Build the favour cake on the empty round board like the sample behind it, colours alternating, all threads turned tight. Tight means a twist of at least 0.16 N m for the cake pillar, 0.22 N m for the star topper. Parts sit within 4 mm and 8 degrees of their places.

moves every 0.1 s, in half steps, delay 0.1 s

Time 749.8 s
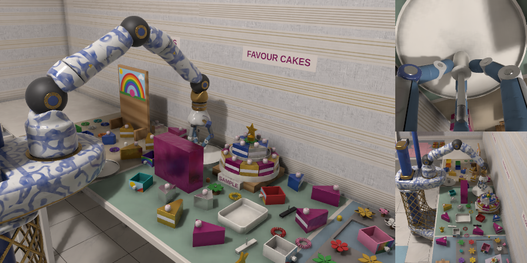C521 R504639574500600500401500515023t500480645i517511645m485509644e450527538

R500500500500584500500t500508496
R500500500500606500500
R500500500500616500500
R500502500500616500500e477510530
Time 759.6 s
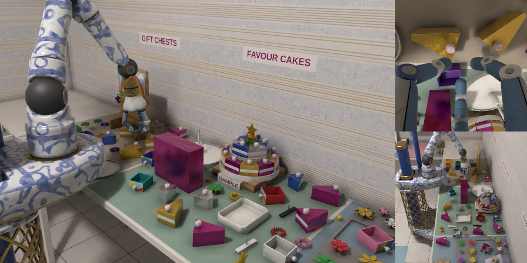C521 R443625576512599509590485541032t500476646i521512647m479512647e394499541

hold
hold
hold
R500514497
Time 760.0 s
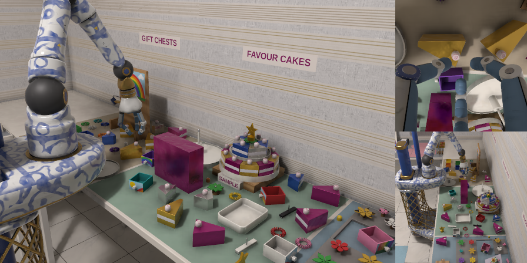C521 R440626576512599509589485543032t500476646i521512647m479512647e393499540

R500530494t500502500i498499500m502499500e510514521
R500542494t500502499i496498498m504498498
R501544496t500501500i499500500m501499500
R500538497t500502500i497498499m503498499
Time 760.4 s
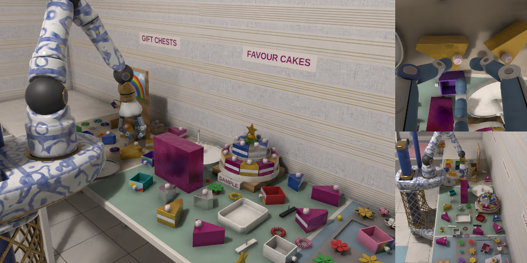C521 R440631575512599509589485543029t500477646i519511646m481511646e395502544

R500528497t500505498i493496497m507496497
R499518499t500503501i497498501m503498501
R500512500t500503501i498499501m502499501
Ri499500502m501500502
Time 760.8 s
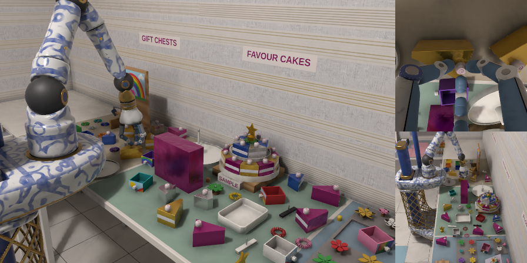C521 R440638575512599509589485543019t500482645i515508646m485508646e400505547

Rt500499501i500500501m500500501
Rt500502500i495497498m505497498
Rt500505498i491495495m510494495
Rt500507497i488493493m512493493
hold
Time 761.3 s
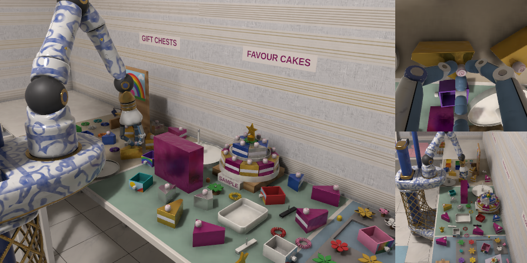C521 R440638575512599509589486543014t500486645i513507646m487507646e400505547

hold
R500476500
R503450500
R516424504500498500500
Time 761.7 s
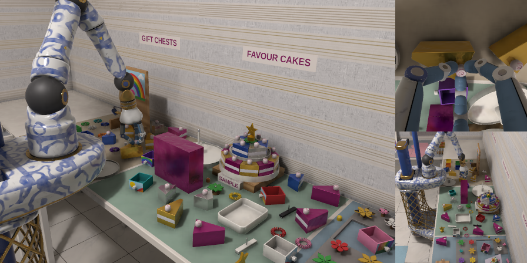C521 R441635575512599509589486543012t500486645i513506645m487506646e399504547

R538414512
R571430524500496500500
R598456533500494500500
R617478540499492501500i490496495m510496495
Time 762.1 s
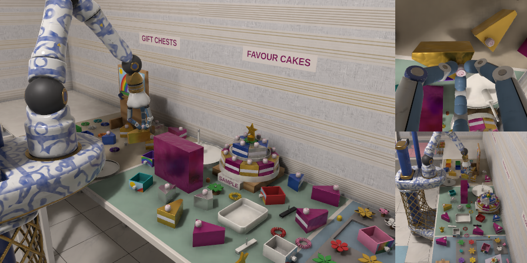C521 R454619579511599509588486546012t500486645i513506645m487506646e398500542

R620490540499492499500e560544544
R621496538500492500500e566552544
R618496539501492499500
R622496540501492499500
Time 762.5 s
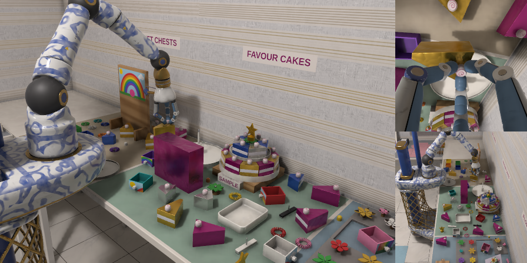C521 R479618588510599509585487551012t500486645i513507645m487507646e413511550

R620496537501492499500
R622496523
R619498506
R614500491
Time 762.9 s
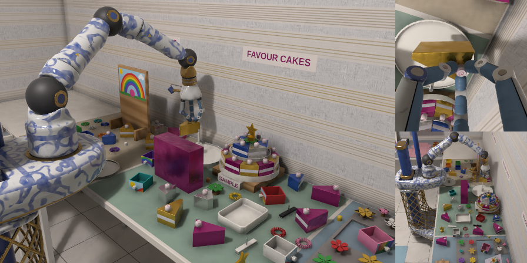C521 R500617593509599509583487554012t500486645i513507645m487507646e426521553

R603502482
R573512484
R544520489501498499500
R520516497
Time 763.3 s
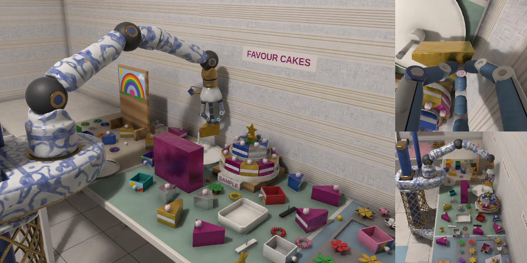C521 R519619590509599509583487554012t500486645i513507645m487507646e441532551

R506506500501500499500
hold
hold
R499510499499500501500
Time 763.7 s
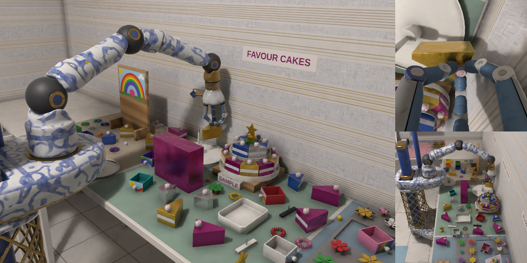C521 R520621589510599510583486555012t500486645i513507645m487507646e444535550

R497524497496502504500
R499536499
R499542501
R499540501
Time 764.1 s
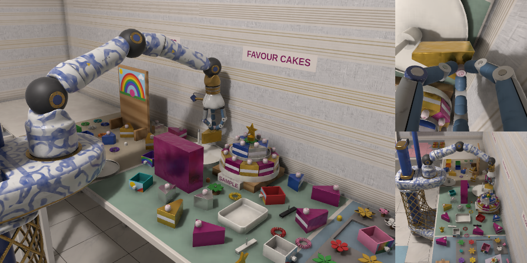C521 R520626589508599508583489554012t500486645i513507645m487507646e445538551

R499536499
R499522499
R497512497501500501500
R497508497
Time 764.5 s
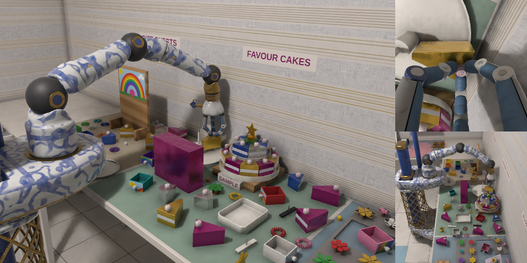C521 R520632589508599508583489554012t500486645i513507645m487507646e446541552

R499508499
R500506500
R501506501t500504498i492497497m508497497
R501506501t500501499i497499499m503499499e499512507
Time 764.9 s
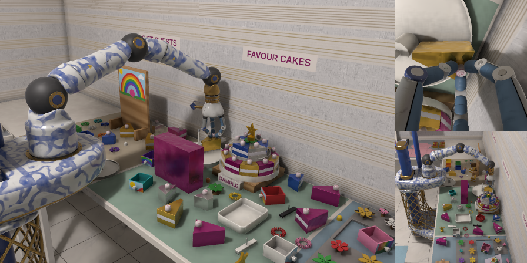C521 R520634589507599508583489554012t500486645i513507645m487507646e446541552

R500506500t500499500i501500500m499500500e497510509
R499500501t500499500i501500500m499500500e496502504
R500496500t500498500i502501499m499501499e500498500
Rt500498500m498501500e501498499
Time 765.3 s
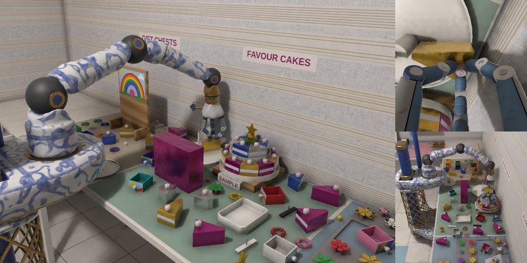C521 R519635589507599508583489554016t500484645i515507646m486507646e446543553

Rt500498500i502501500m498502500
Ri502502500m497502500
Rt500497501i502502501
R500494500t500495501i503503501m496502500
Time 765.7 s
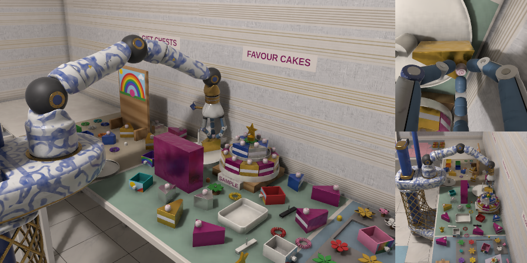C521 R520635589507599508583489554022t500482645i517509645m483509646e446543553

R497474500499496499500t500495501i504503501m496503501
R493456502497488500500t500496501m497502501
R480454506496468499500
R468464511493446499500
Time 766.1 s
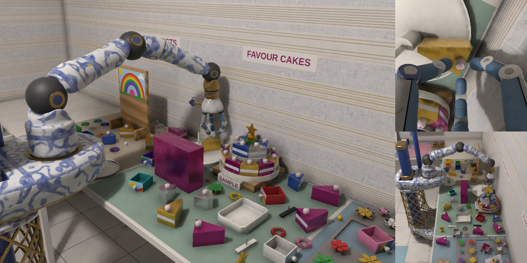C521 R519629589507599508580490559031t500477646i520512646m480511647e445540552

R458478515493432499500
R456488516493428499500
R458494515493428499500
R458496515493428499500
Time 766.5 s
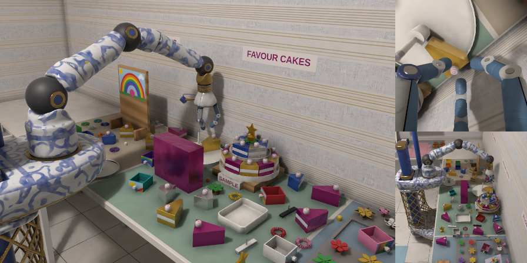C521 R510624592506600506543492590031t500476647i521512647m480512647e441533552

R456498514494428500500
R458498515494428500500e485486505
R456500516493428502500
R458500521493428502500
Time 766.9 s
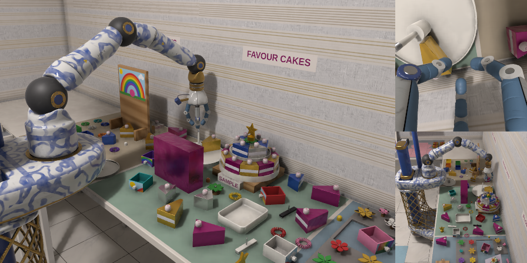C521 R501624595504600504492496600031t500476647i521512647m480512647e437529552

R464500523496428502500
R468500528496428502500
R468500539496428502500
R467502552496430502500
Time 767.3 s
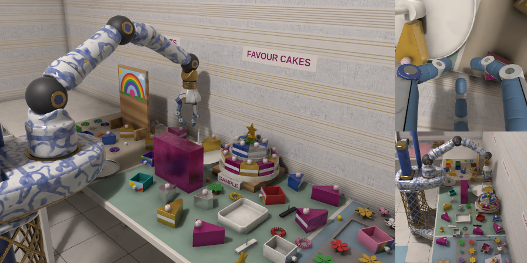C521 R494624601501600502443500582031t500476647i521512647m480512647e436527552

R459506569499444501500
R454506577499462501500
R458506567499482501500
R473504546500494500500
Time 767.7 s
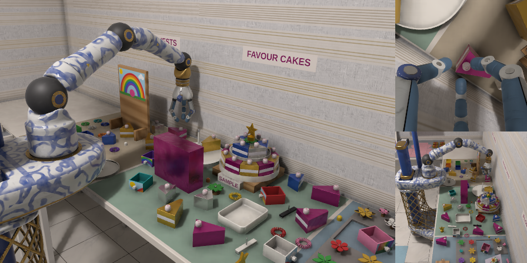C521 R485625615500600500417500556031t500476647i521512647m480512647e435533557

R486502523
hold
hold
hold
R506514503
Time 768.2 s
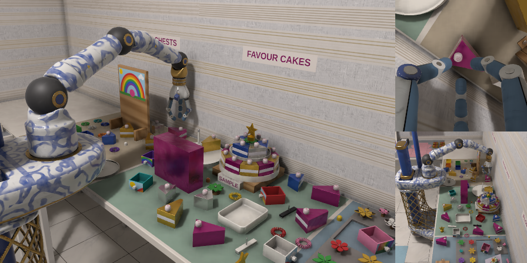C521 R482626619500600500417500556031t500476647i521512647m480512647e433537559

R510530504t500502500i499499500m501499500
R510542504t500504499i496498499m504498499
R506542503t500501500i499499500m501500500
R503536503
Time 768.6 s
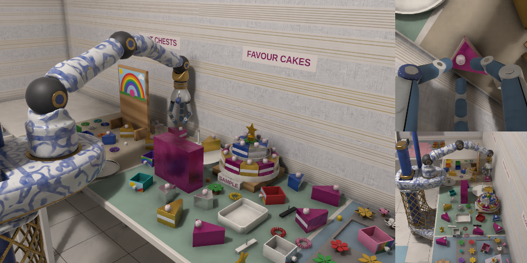C521 R484631620500600500417500556028t500478646i519511646m481511647e435541560

R501530501t500502500i499499500m502499500
R500520500t500505500i496498500m504498500
R500512500
Rt500504500i496498500m504498500
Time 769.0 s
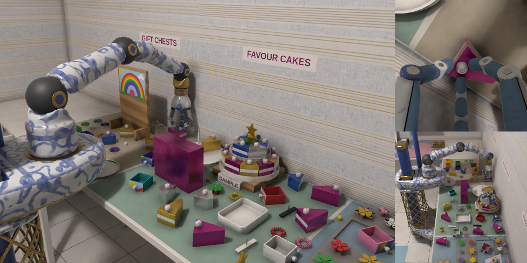C521 R484638620500600500417500556022t500482646i517510646m484510646e436546561

Rt500501499i498499499m502499499
Rt500505498i494497497m506496497
Rt500504500i497498500m503498500
Rt500499501i502501501m498501501
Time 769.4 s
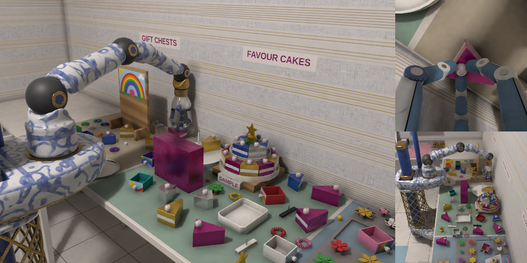C521 R484638620500600500417500556014t500485646i513508645m487508645e436546561

Rt500501499i497498498m503498498
Rt500505497i492495495m508495495
Rt500508496i489494494m511494494
hold
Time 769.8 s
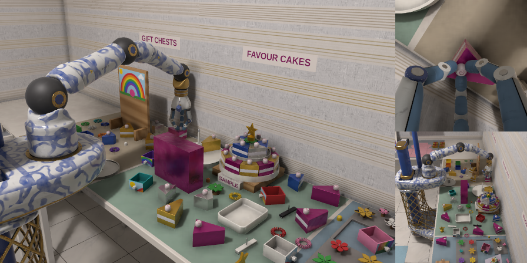C521 R484638620500600500417500556013t500485646i513507645m488507645e436546561

Rm509495495
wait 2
R500478497i491495496e492486500
R501452496
R507426484
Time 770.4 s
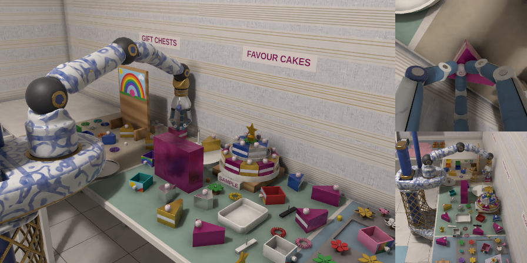C521 R484635620500600500417500555012t500486645i512507645m488507645e435543561

R519414466
R534424436500496500500
R545440413500490500500
R552452400499476501500
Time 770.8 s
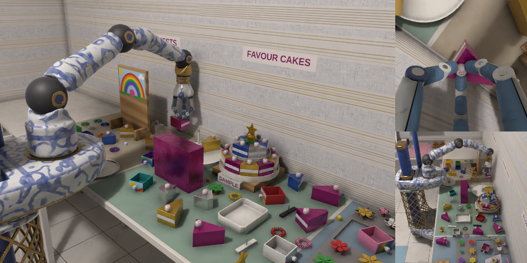C521 R488621613501600500416500555012t500486645i512507645m488507645e435533556

R555458403497462500500
R567460412497450500500
R578460422496446502500e540498461
R591460432496444502500
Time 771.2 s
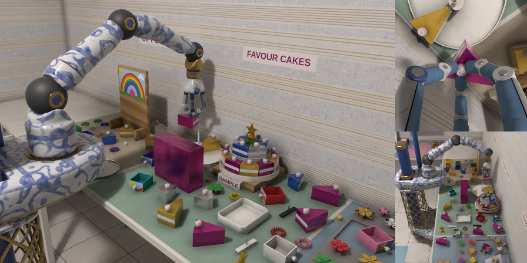C521 R500612593500600500405500532012t500486645i512507645m488507645e440522544

R595464439497444500500
R591486446497450500500
R577514455497460500500
R552554472499476499500
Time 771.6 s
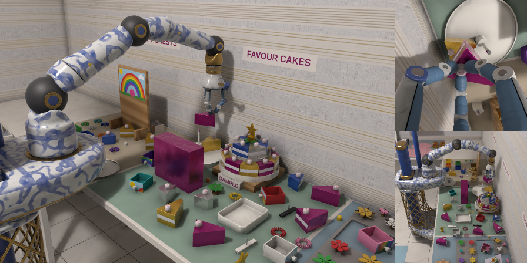C521 R519605580500600498400500494012t500486645i512507645m488507645e452528537

R528578485
R511572494
R504550496
R501526499
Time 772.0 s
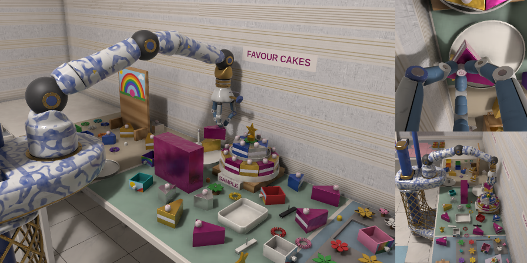C521 R526619576500600497401500483012t500486645i512507645m488507645e458538536

hold
hold
hold
hold
hold
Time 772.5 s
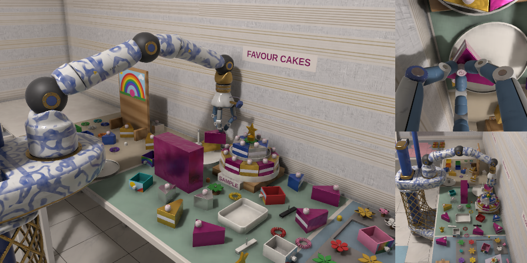C521 R527622576501600497401500484012t500486645i512507645m488507645e458539536

R499506501501500501500
R497516503501498501500i491494495m509496496
R497530503501498501500
R499540501
R500542500
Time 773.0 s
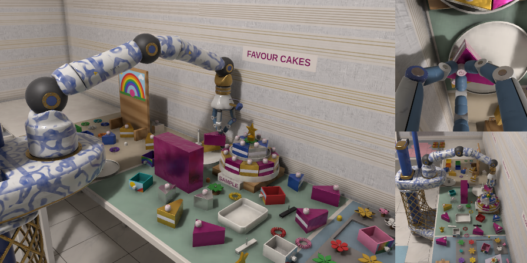C521 R526625576500600498402500483012t500486646i513507645m488507645e459540536

R499534501
R496522502
R494512503
R497508503
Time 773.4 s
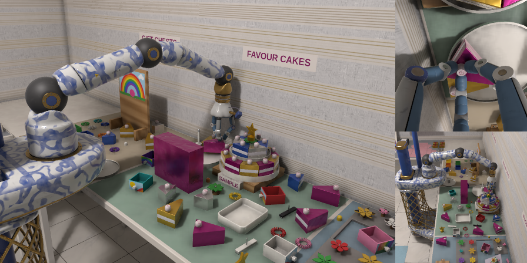C521 R526632576500600498402500483012t500486646i513507645m488507645e460543537

R499508501
R500508500
R501506501t500505497i493496496m506496496
R501506501t500502499i498499499m502499499
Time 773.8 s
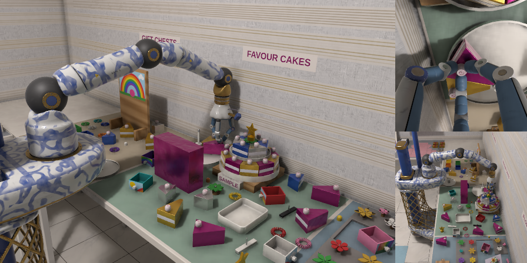C521 R525634577500600498402500483012t500486646i513507645m488507645e460544537

R500506500t500499500i501500500m499500500
R501502499t500499500i501501500m499501500
Rt500498500i502501500m498501500
Rt500498500i502501500m498501500
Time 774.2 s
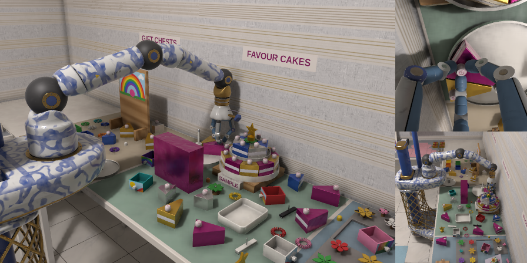C521 R526635577500600498402500483016t500484646i514508646m486508646e460545537

Rt500497500i502501500m498502500
Ri502501500m498502500
Rt500497501i502502501m497502501
Ri502502501
hold
Rt500499500
hold
